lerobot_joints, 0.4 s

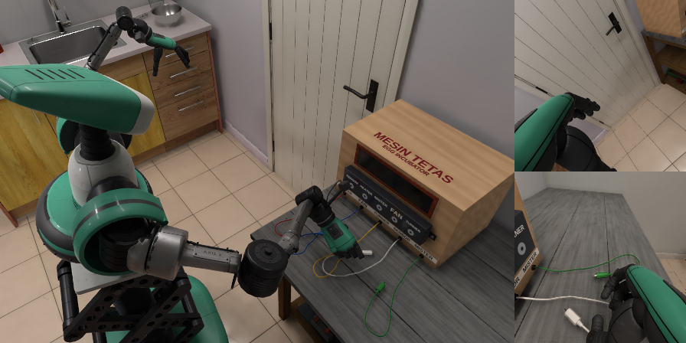R joints 80 34 -93 77 -148 92 -22, 641 -279 65, 52 -8 -85, -12 -99 2, 13, tips 17 27 106, 17 67 108, 6 44 74, -10 40 66, -22 39 60. L joints -32 70 85 120 90 -98 10, 346 465 383, 0 0 -100, -100 0 0, 96, tips 15 12 123, 21 -106 124, 4 -106 125, -13 -107 122, -28 -104 102. Torso joints 220. Base. Camera 128 -778 1043, 28 66 -69, 90 -43 -5
{"right_j1.pos": 80.1, "right_j2.pos": 34.1, "right_j3.pos": -92.8, "right_j4.pos": 77.0, "right_j5.pos": -147.5, "right_j6.pos": 91.7, "right_j7.pos": -21.7, "right_grip.pos": 13, "right_thumb_x.pos": 16.8, "right_thumb_y.pos": 27.3, "right_thumb_z.pos": 106.4, "right_index_x.pos": 17.4, "right_index_y.pos": 66.9, "right_index_z.pos": 107.7, "right_middle_x.pos": 5.8, "right_middle_y.pos": 43.7, "right_middle_z.pos": 74.3, "right_ring_x.pos": -10.1, "right_ring_y.pos": 39.8, "right_ring_z.pos": 66.0, "right_little_x.pos": -21.6, "right_little_y.pos": 39.1, "right_little_z.pos": 60.0, "left_j1.pos": -31.9, "left_j2.pos": 69.8, "left_j3.pos": 85.1, "left_j4.pos": 119.6, "left_j5.pos": 89.7, "left_j6.pos": -97.8, "left_j7.pos": 9.6, "left_grip.pos": 100, "left_thumb_x.pos": 15.0, "left_thumb_y.pos": 12.0, "left_thumb_z.pos": 123.1, "left_index_x.pos": 21.1, "left_index_y.pos": -105.7, "left_index_z.pos": 124.2, "left_middle_x.pos": 4.0, "left_middle_y.pos": -106.2, "left_middle_z.pos": 125.3, "left_ring_x.pos": -12.5, "left_ring_y.pos": -106.9, "left_ring_z.pos": 121.5, "left_little_x.pos": -28.1, "left_little_y.pos": -104.4, "left_little_z.pos": 102.2, "t1.pos": 220.3, "forward.pos": 0.0, "left.pos": 0.0, "turn_left.pos": 0.0}

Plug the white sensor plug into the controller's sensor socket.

{"right_j1.pos": 80.2, "right_j2.pos": 33.3, "right_j3.pos": -93.8, "right_j4.pos": 75.2, "right_j5.pos": -146.5, "right_j6.pos": 91.2, "right_j7.pos": -19.5, "right_grip.pos": 14, "right_thumb_x.pos": 17.0, "right_thumb_y.pos": 27.0, "right_thumb_z.pos": 106.0, "right_index_x.pos": 17.2, "right_index_y.pos": 66.9, "right_index_z.pos": 107.9, "right_middle_x.pos": 5.7, "right_middle_y.pos": 43.7, "right_middle_z.pos": 74.3, "right_ring_x.pos": -10.2, "right_ring_y.pos": 39.8, "right_ring_z.pos": 65.9, "right_little_x.pos": -20.9, "right_little_y.pos": 39.1, "right_little_z.pos": 59.4, "left_j1.pos": -31.9, "left_j2.pos": 69.8, "left_j3.pos": 85.1, "left_j4.pos": 119.6, "left_j5.pos": 89.7, "left_j6.pos": -97.9, "left_j7.pos": 9.6, "left_grip.pos": 100, "left_thumb_x.pos": 15.0, "left_thumb_y.pos": 12.0, "left_thumb_z.pos": 123.1, "left_index_x.pos": 21.1, "left_index_y.pos": -105.7, "left_index_z.pos": 124.2, "left_middle_x.pos": 4.0, "left_middle_y.pos": -106.2, "left_middle_z.pos": 125.3, "left_ring_x.pos": -12.5, "left_ring_y.pos": -106.9, "left_ring_z.pos": 121.5, "left_little_x.pos": -28.1, "left_little_y.pos": -104.4, "left_little_z.pos": 102.2, "t1.pos": 219.7, "forward.pos": 0.1, "left.pos": 0.0, "turn_left.pos": 0.0}
